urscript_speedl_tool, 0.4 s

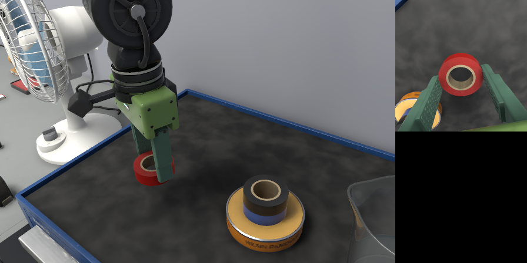R -89 330 399, 0 100 1, -53 -1 85, 60. Camera 1364, -4 57 82, 100 7 0

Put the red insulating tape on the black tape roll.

speedl(in_tool([-0.142, -0.186, -0.061, 0.00, 0.00, 0.00]), a=5)
rq_move(131)
